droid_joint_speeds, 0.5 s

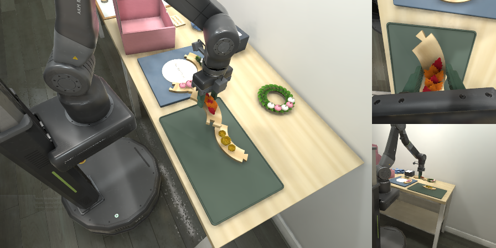R joints 35 26 101 0 53 -122, 349 -286 127, -1 0 -100, 100 -6 -1, 44. Torso joints 460. Base. Camera -19 -568 665, 40 39 -83, 77 -64 6

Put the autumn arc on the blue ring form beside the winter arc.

[-0.53, -0.12, 0.18, 0.00, -0.06, -0.80, 0.69, 0.000, 0.000, 0.000, 0.000]
